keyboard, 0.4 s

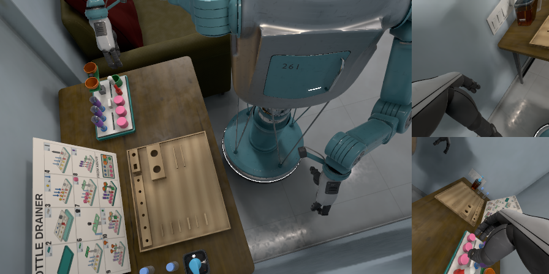R -353 724 606, -1 100 -1, 11 -1 -99, 31, tips 15 24 125, 24 70 126, 7 70 126. L 266 835 174, 0 96 28, -1 -28 96, 96, tips 15 12 123, 21 -106 124, 4 -106 125. Base. Camera 1717, -7 92 39, 100 7 0

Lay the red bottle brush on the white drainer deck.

esc
